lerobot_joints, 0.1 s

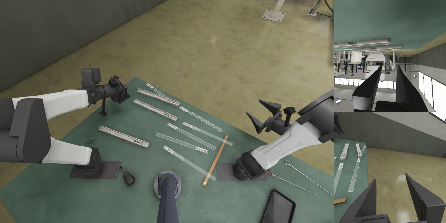R joints -62 9 138 61 14 35, 292 -374 932, 81 54 -21, 57 -69 45, 75. L joints 1 -13 143 -3 54 -35, 404 215 885, 64 -59 -49, 74 65 17, 38. Camera -88 1 1435, 58 1 -82, 1 -100 0
{"right_j1.pos": -62.4, "right_j2.pos": 8.7, "right_j3.pos": 137.7, "right_j4.pos": 60.7, "right_j5.pos": 13.6, "right_j6.pos": 35.2, "right_grip.pos": 100, "left_j1.pos": 1.2, "left_j2.pos": -13.4, "left_j3.pos": 143.5, "left_j4.pos": -3.4, "left_j5.pos": 54.5, "left_j6.pos": -34.8, "left_grip.pos": 51}

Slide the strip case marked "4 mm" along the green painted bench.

{"right_j1.pos": -62.4, "right_j2.pos": 8.7, "right_j3.pos": 137.7, "right_j4.pos": 60.7, "right_j5.pos": 13.6, "right_j6.pos": 35.2, "right_grip.pos": 100, "left_j1.pos": 2.8, "left_j2.pos": -7.9, "left_j3.pos": 136.8, "left_j4.pos": 3.6, "left_j5.pos": 51.5, "left_j6.pos": -41.5, "left_grip.pos": 51}
